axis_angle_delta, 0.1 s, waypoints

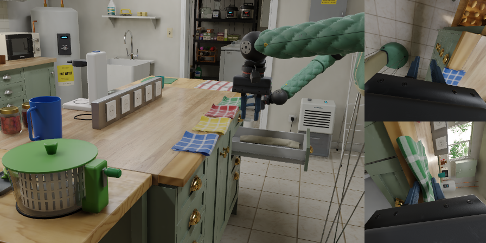R 702 -389 929, 98 3 -21, 21 1 98, 31. L 509 575 1110, 0 0 -100, 100 0 0, 28. Base. Camera 348 1648 1400, 32 -90 -28, -94 -34 2

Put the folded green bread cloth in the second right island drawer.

right position: -0.2 0.0 -0.2; rotation: 0.16 0.99 -0.02 0.6; gripper: 2.6
left position: 0.0 0.0 0.0; rotation: -0.46 -0.01 -0.89 0.6
base: 0.0 0.0 0.0
